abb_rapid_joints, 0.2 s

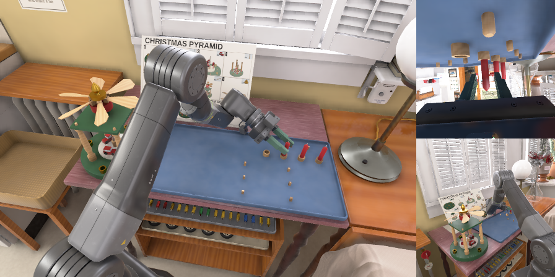R joints -3 60 72 -69 79 -49, 670 -201 59, -6 -92 -39, 100 -6 0, 34. Torso joints 310. Base. Camera 61 -282 643, 60 38 -70, 54 -84 1
MoveAbsJ [-2.6,59.8,72.3,-69.0,79.3,-48.7], vmax, fine, tool0;
g_MoveTo 33.8;
Set_torso [309.8];
Set_base [0.0,0.0,0.0];

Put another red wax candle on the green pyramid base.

MoveAbsJ [-2.6,59.8,72.2,-69.0,79.3,-48.7], vmax, fine, tool0;
g_MoveTo 9.8;
Set_base [-0.2,0.2,0.0];
